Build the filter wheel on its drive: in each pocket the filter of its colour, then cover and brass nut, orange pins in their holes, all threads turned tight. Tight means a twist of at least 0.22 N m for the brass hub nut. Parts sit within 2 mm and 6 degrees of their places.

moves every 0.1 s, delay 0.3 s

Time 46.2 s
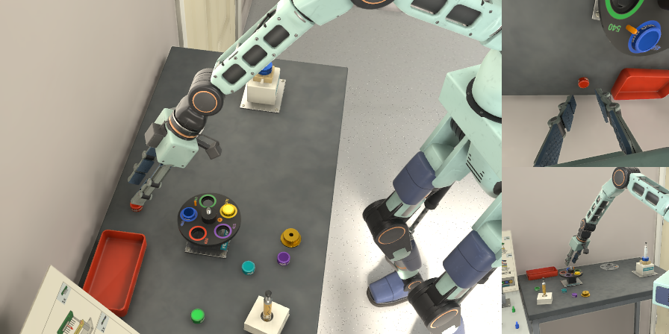C550 R447756447447584487523500403044e550640463

R498509499
hold
hold
hold
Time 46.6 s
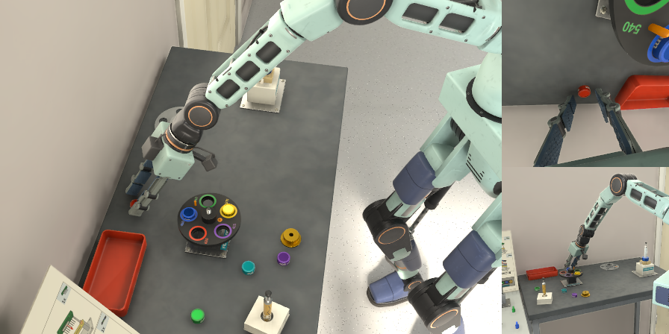C550 R445765446447584487523500403044e547648463

R500500500500500500476
hold
hold
hold
hold
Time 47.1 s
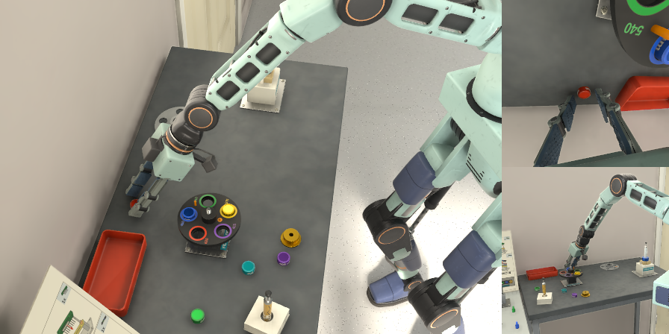C550 R445765446447584487523500403036e547648463

hold
hold
hold
R500494500
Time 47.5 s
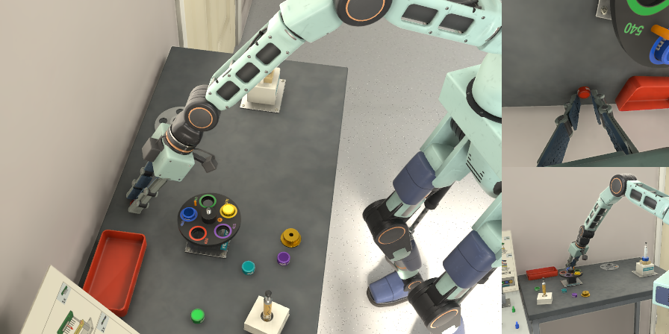C550 R445765446447584487523500403024e547648463

R500486500
R503474498500498500500e509481499
R508465494500495500500e513473501
R520460485500491499500
R531463476500488499500
R540472469500486500500
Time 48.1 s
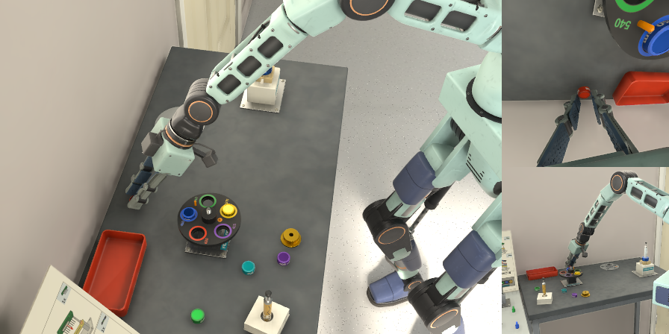C550 R446760445447583487524500403024e549643463

R545483466500486500500
R543491467500487500500
R538496470500489499500
R532501475500492499500
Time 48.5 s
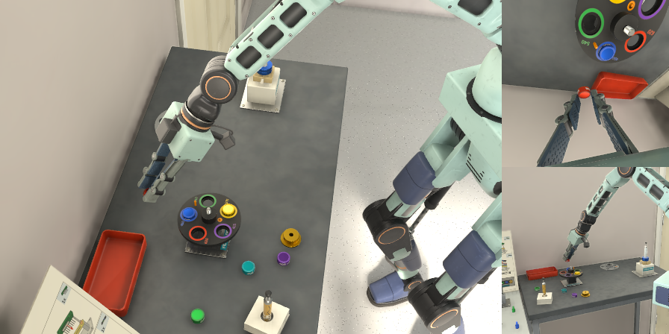C550 R460743434450583477542500409024e560625467

R526505479500494499500
R517509486499496499500
R509511493499498500500
R504508497
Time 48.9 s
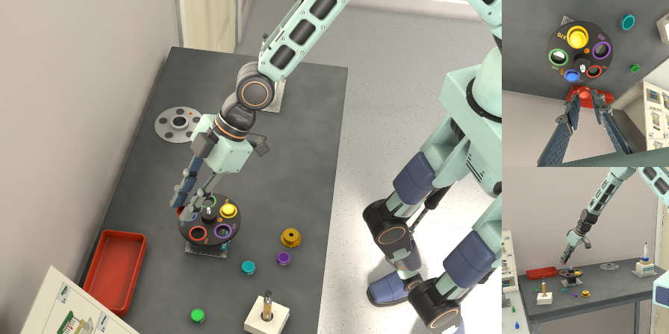C550 R476742422454584471554501416024e564620467

hold
hold
hold
hold
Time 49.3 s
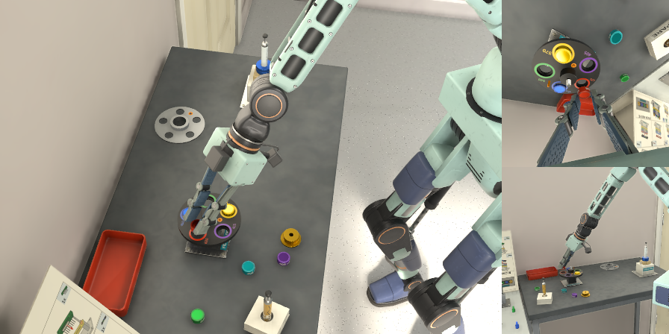C550 R480746419454583469556500417024e563621468

R500507501
R500514501
R499514501
R500509500
R501505500
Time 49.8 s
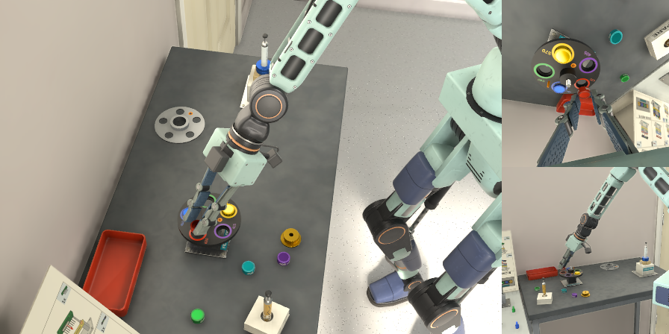C550 R480748420455584469556500417024e561623469

R501504500
hold
hold
hold
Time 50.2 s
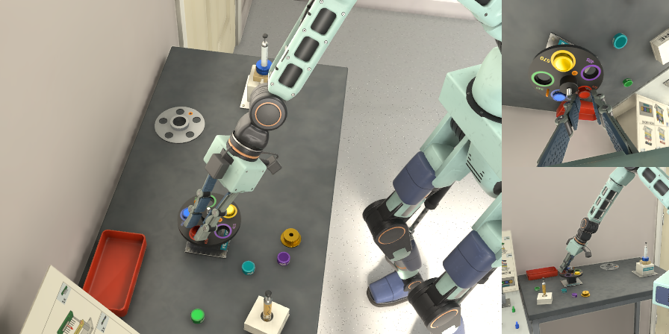C550 R480751420454583469556500417024e560625469

hold
R500501500500500500510
R500501500500500500507
hold
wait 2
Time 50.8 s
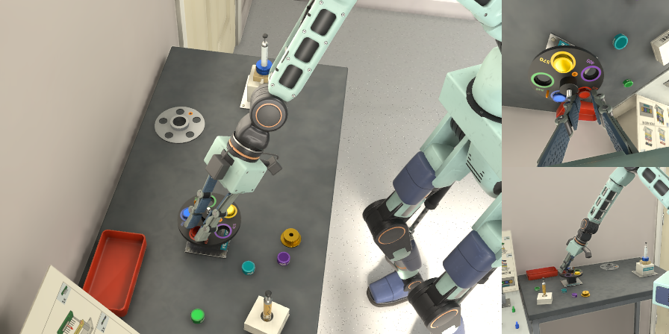C550 R480752420454583469556500417031e560625469

hold
R500493499
R500485497501500499500
R500480486503500497500
R501482471505499493500
R501491455508499488500e511506437
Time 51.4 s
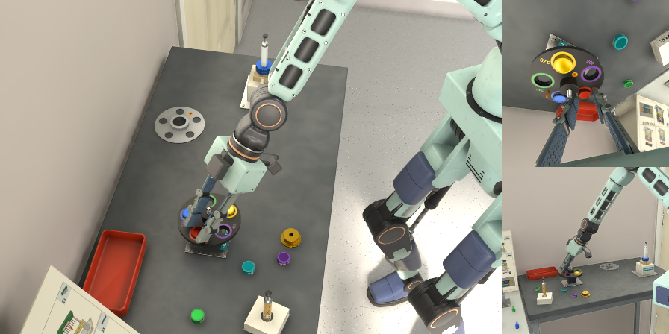C550 R480750419455584469556500417032e561623468

R501500447510499485500e504523433
R501509447512499485500e498536438
R502513452511499486500
R502516462508500489500
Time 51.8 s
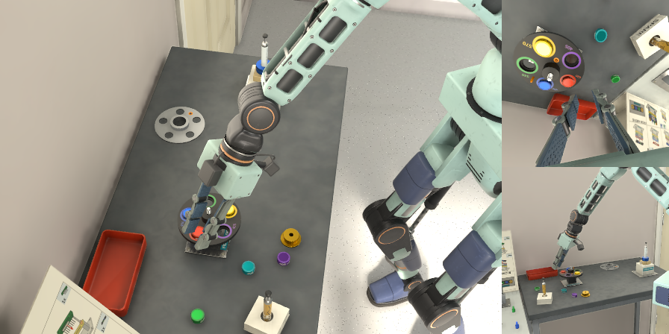C550 R480744405467591476558499418032e565626444

R500519471506500492500
R499519482503499496500
R499516490501499498500
R500509497
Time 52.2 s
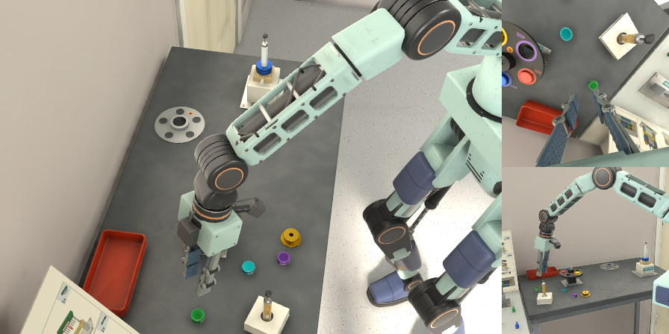C550 R481750386486598489558500419032e561645427

R500504499
hold
R499499500
hold
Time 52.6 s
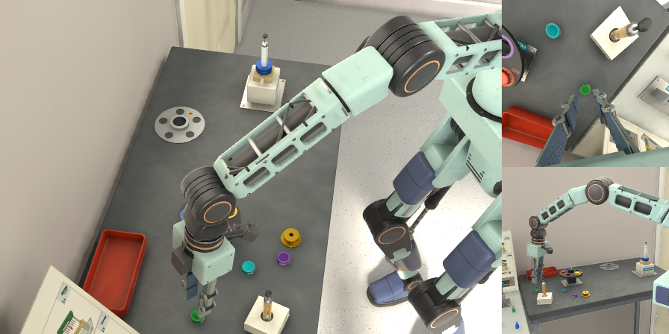C550 R481756383490599492559500419032e560651426

hold
hold
R500508500500500500512
R499515499
R499519499
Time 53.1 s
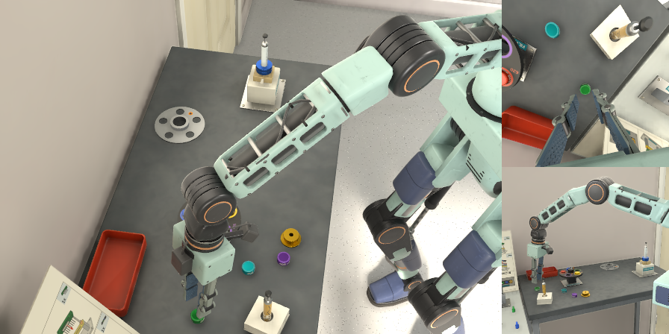C550 R481756383489599491559499419032e559651426

R499517499
R499514499
R500511499
hold
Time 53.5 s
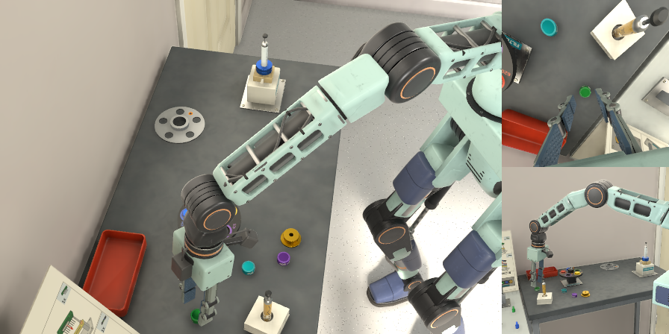C550 R480762382489599492559499419044e558656425

R500502500
hold
hold
R500500500500500500476
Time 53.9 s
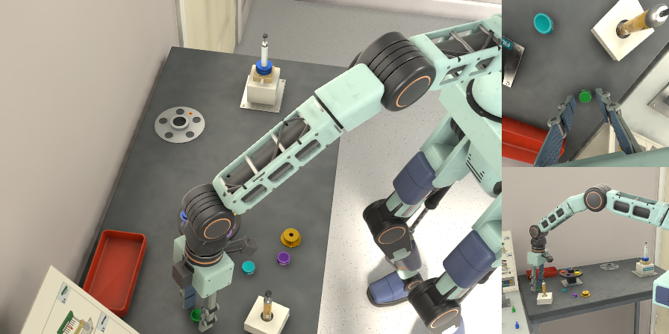C550 R480766382489599491559499419044e558657425

hold
hold
hold
hold
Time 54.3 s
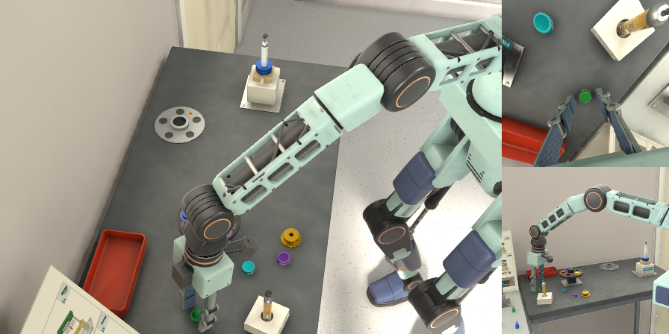C550 R480766382489599491559499419040e557658425

hold
hold
hold
R500494500
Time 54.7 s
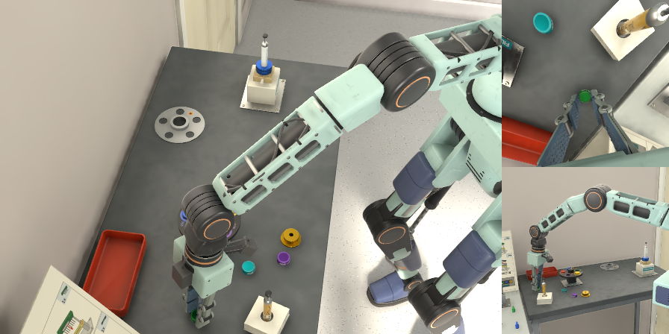C550 R480766382489599491559499419024e557658425

R500486501
R500475503500499500500
R500465506500497500500
R501458516500494500500
R502456528500491499500
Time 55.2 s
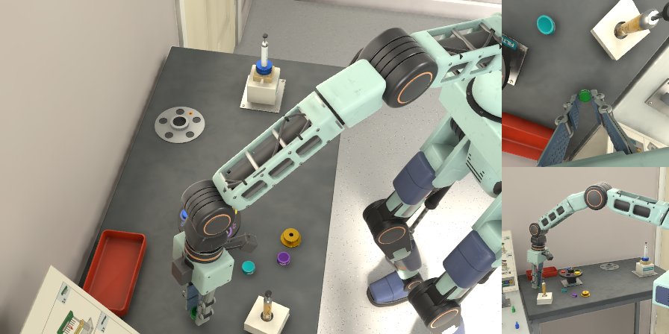C550 R480760382489599491559499420024e558654426

R502461540500489499500
R502471548501487499500
R502482553501487500500
R502488557500487500500
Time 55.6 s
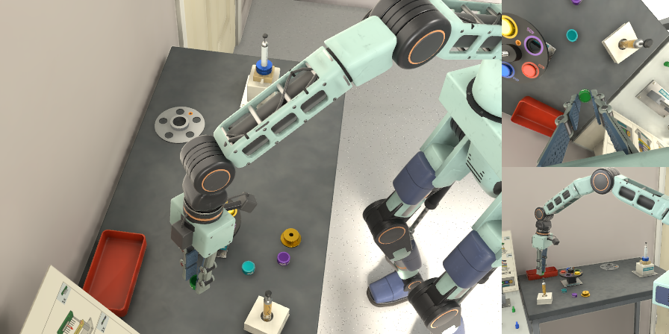C550 R481742394490599489569499428024e561638435

R503494556500487499500
R503499554500488499500
R503504548501491499500
R502509541501493500500
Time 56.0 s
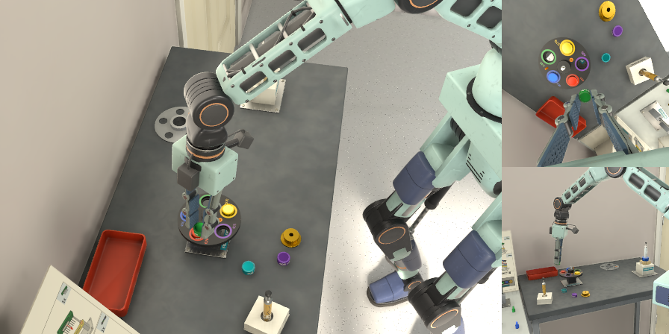C550 R482736418492599488582500443024e562627450

R501515530500494500500
R501518521500496500500
R501517512501498500500
R500514505
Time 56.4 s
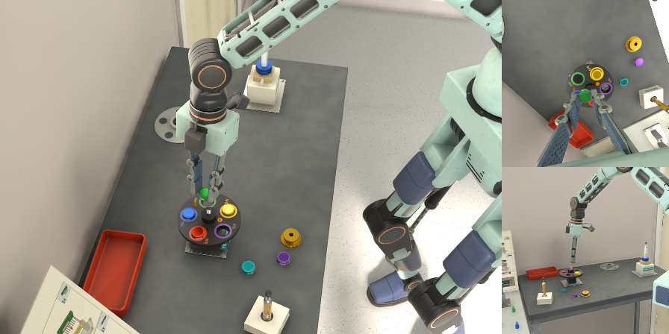C550 R483740435494599487588499453024e561625460

R500508501
hold
hold
hold
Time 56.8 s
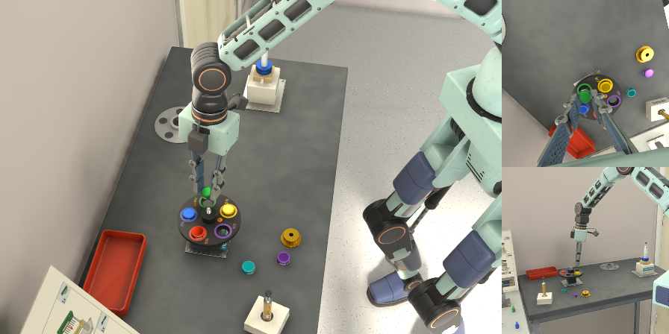C550 R483746439494599487589500455024e559627462

hold
R499508500
R499514500
R499514500
R500508500
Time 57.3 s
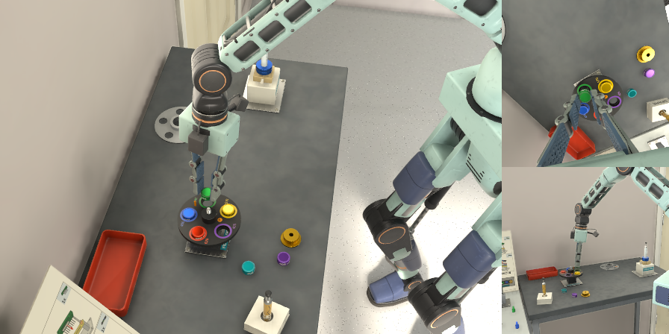C550 R483747439494599487589500455024e558628461

R500505499
R500504499
hold
R500501500
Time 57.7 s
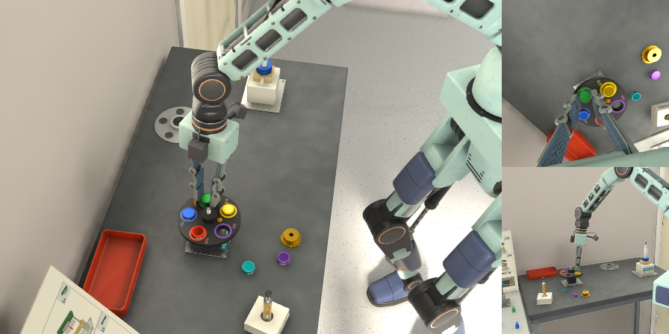C550 R483752439494599487589500455024e556630461

hold
hold
R500501500500500500510
R500501500500500500507
R500501500
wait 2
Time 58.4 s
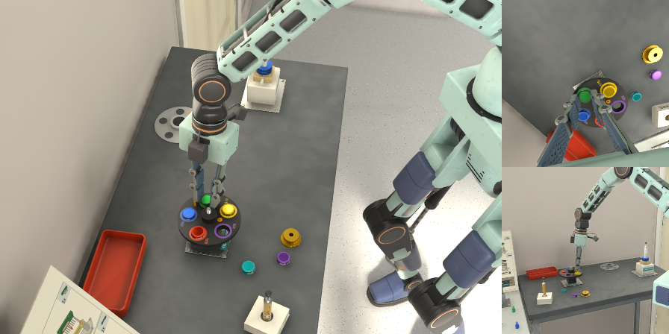C550 R483752438494599487589500455029e556630461

hold
R500493500
R502485499
R512480494498503502500e516480497
R524483487497506503500
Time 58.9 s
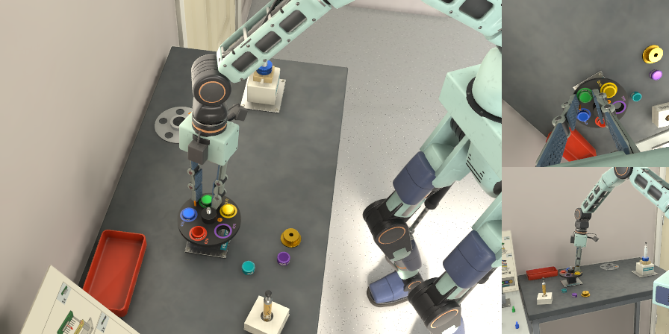C550 R483752438494599487589500455032e556630461

R538490480494510506500
R547498475491513508500
R551504474490516509500
R551507473489516509500
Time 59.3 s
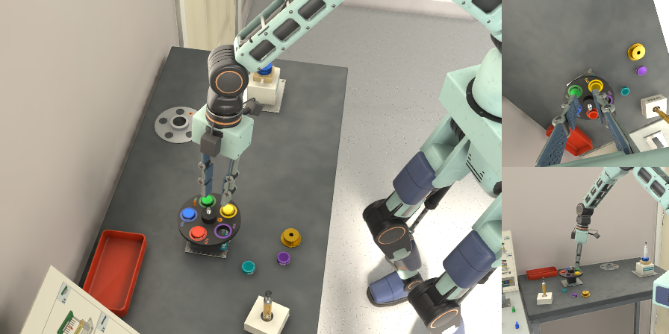C550 R492744433487598483585502447032e566619460

R546511476489514507500
R537513480491511505500
R529515483493508504500
R521516485494506503500
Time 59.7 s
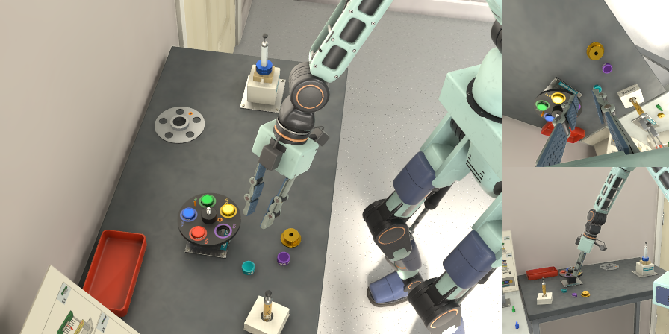C550 R514747422469591474570503429032e576609464

R511516490
R504515494498501500500
R501508496
hold
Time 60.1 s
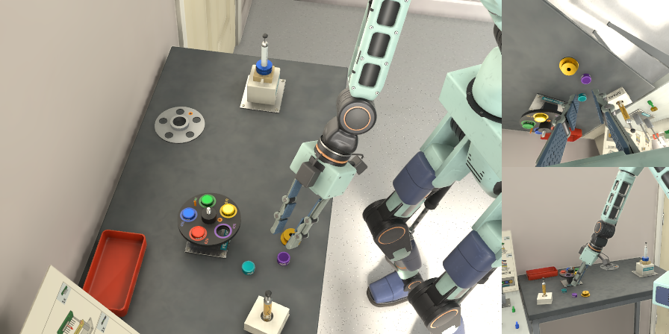C550 R523754416462587470562500422032e570614469

R500500500500500500500
hold
hold
hold
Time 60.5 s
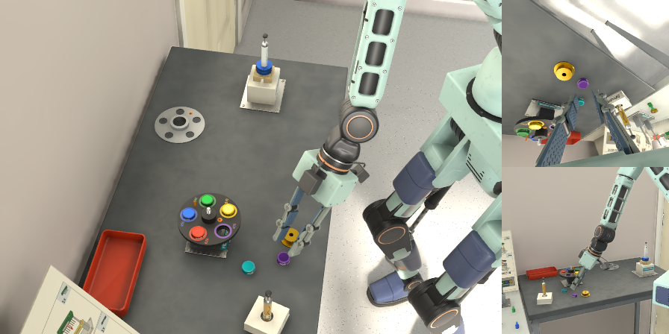C550 R523756415462587469562500422032e568616470

R498511498500500500512
R496522497
R495523497
R496517498
R498509499
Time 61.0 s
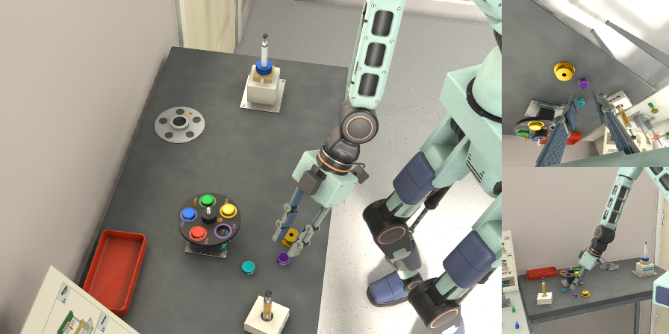C550 R523759415462587469562500422033e564620469

hold
hold
hold
hold
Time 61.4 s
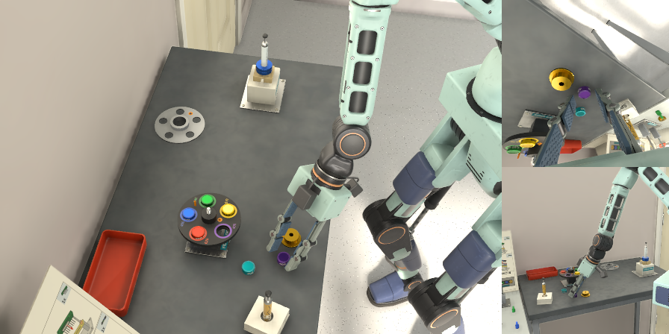C550 R521765414462587469562500422044e560624469

R500500500500500500476
hold
hold
hold
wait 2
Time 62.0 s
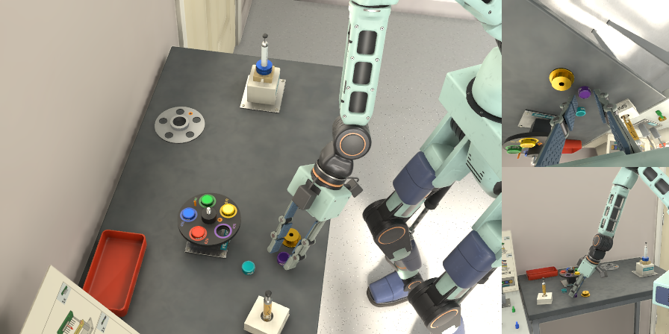C550 R521765414462587469562500422031e560624469

hold
hold
R500494500
R500487500500501500500
R498476500500509500500
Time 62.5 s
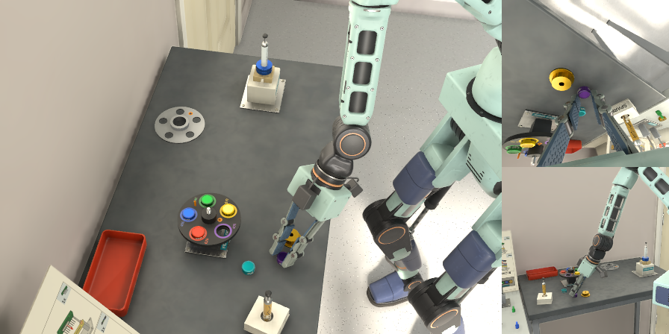C550 R521765414462587469562500422024e560624469

R494468502500517500500
R489467503501523500500
R485472504501526500500e539478457
R484479502501524500500e532487459
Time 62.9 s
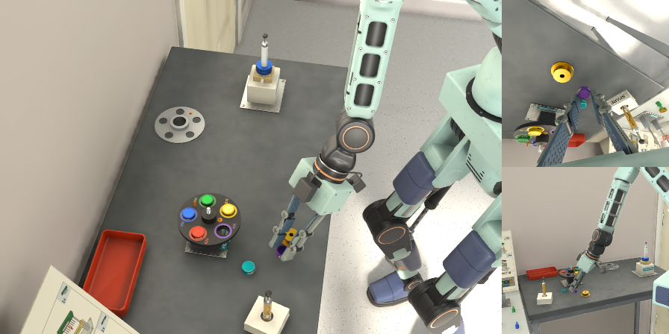C550 R520756414458587474552499414024e569615464

R484485503500521500500e524495464
R482488503500520501500e514500475
R478489504500523501500e500504490
R476492506500527500500
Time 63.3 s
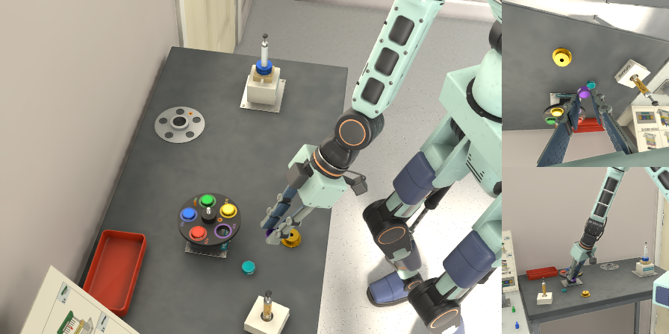C550 R514746416453587490519500402024e583609447

R474495507500528499500
R472496507500527500500
R471500507500525500500
R473504506500521501500
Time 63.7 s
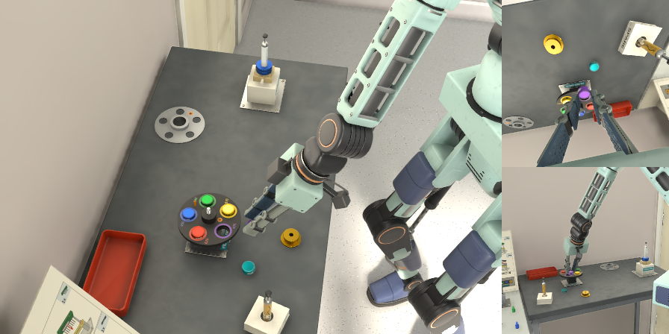C550 R503742418452587509482500402024e580612445

R481509504500514501500
R490511502500507501500
R496507501
hold
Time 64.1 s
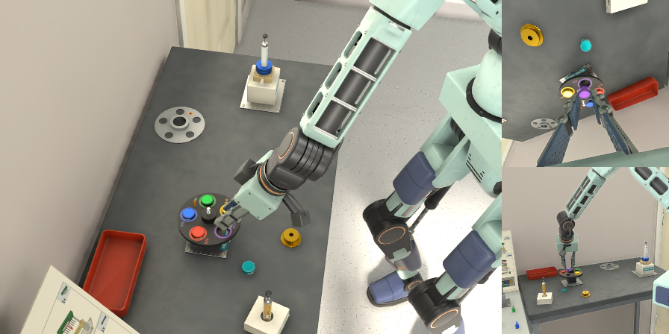C550 R493744420458588523453501412024e571621442

R500499500499500500500
hold
R500500500
hold
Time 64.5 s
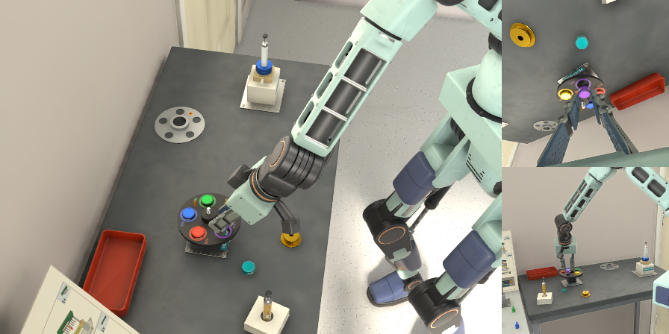C550 R492746420458587524451500413024e570622441

hold
R500507499
R500513499
R500513499
R501509500
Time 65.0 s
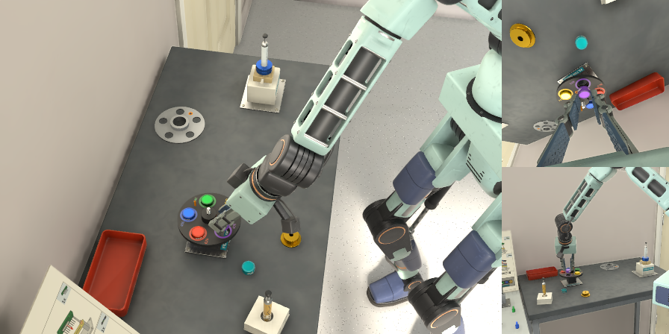C550 R492747420458588523451500413024e570623441

R501505500
R501504500
R500502500
hold
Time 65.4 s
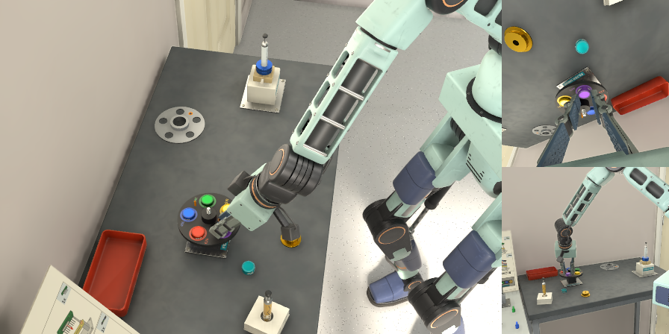C550 R492751420458587524451500413024e568625439

hold
R500501500500500500510
R500501500500500500507
hold
hold
